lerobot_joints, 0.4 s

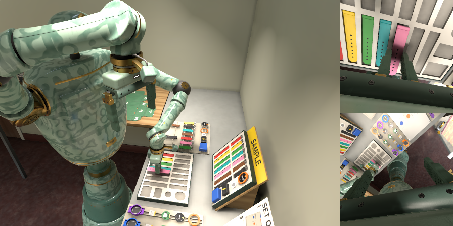R joints 142 22 -117 73 -89 122 -173, 463 -158 583, 3 0 -100, -10 -99 0, 110. L joints 66 31 -107 110 81 -85 136, 314 115 53, 0 1 -100, 39 -92 -1, 21. Torso joints 472. Base. Camera 790 -491 885, -46 70 -55, 83 55 -1
{"right_j1.pos": 142.0, "right_j2.pos": 22.1, "right_j3.pos": -117.2, "right_j4.pos": 72.8, "right_j5.pos": -89.1, "right_j6.pos": 122.0, "right_j7.pos": -172.9, "right_grip.pos": 100, "left_j1.pos": 65.6, "left_j2.pos": 31.4, "left_j3.pos": -107.0, "left_j4.pos": 110.5, "left_j5.pos": 80.7, "left_j6.pos": -85.1, "left_j7.pos": 136.3, "left_grip.pos": 19, "t1.pos": 471.7, "forward.pos": 0.0, "left.pos": 0.0, "turn_left.pos": 0.0}

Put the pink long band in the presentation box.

{"right_j1.pos": 141.9, "right_j2.pos": 22.1, "right_j3.pos": -117.1, "right_j4.pos": 72.8, "right_j5.pos": -89.1, "right_j6.pos": 121.9, "right_j7.pos": -172.9, "right_grip.pos": 100, "left_j1.pos": 64.1, "left_j2.pos": 30.9, "left_j3.pos": -107.1, "left_j4.pos": 108.7, "left_j5.pos": 78.9, "left_j6.pos": -83.8, "left_j7.pos": 135.3, "left_grip.pos": 10, "t1.pos": 471.8, "forward.pos": 0.0, "left.pos": 0.0, "turn_left.pos": 0.0}
